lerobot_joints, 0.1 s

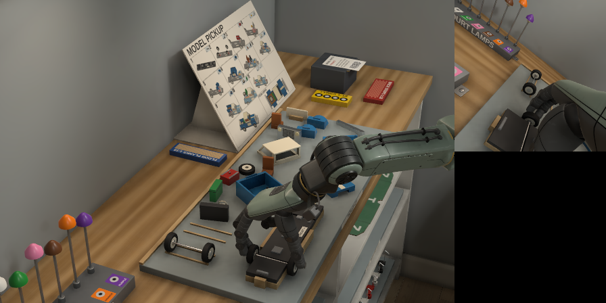R joints -59 7 89 -29 -73 53, 418 409 59, -1 0 -100, 99 15 -1, 96, tips 20 -9 149, 31 106 150, 8 106 150, -14 52 67. Torso joints 792. Camera -189 1366 937, 51 -70 -50, -81 -59 -2
{"j1.pos": -59.3, "j2.pos": 7.2, "j3.pos": 89.3, "j4.pos": -28.7, "j5.pos": -73.4, "j6.pos": 53.1, "grip.pos": 84, "thumb_x.pos": 19.7, "thumb_y.pos": -9.4, "thumb_z.pos": 148.6, "index_x.pos": 30.9, "index_y.pos": 105.8, "index_z.pos": 149.9, "middle_x.pos": 8.2, "middle_y.pos": 106.4, "middle_z.pos": 149.6, "ring_x.pos": -13.6, "ring_y.pos": 51.9, "ring_z.pos": 67.4, "t1.pos": 792.1}

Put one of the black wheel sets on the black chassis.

{"j1.pos": -59.3, "j2.pos": 7.2, "j3.pos": 89.3, "j4.pos": -28.7, "j5.pos": -73.4, "j6.pos": 53.1, "grip.pos": 82, "thumb_x.pos": 19.2, "thumb_y.pos": -9.9, "thumb_z.pos": 148.6, "index_x.pos": 30.9, "index_y.pos": 105.8, "index_z.pos": 149.9, "middle_x.pos": 8.2, "middle_y.pos": 106.4, "middle_z.pos": 149.6, "ring_x.pos": -13.6, "ring_y.pos": 52.0, "ring_z.pos": 67.5, "t1.pos": 792.1}
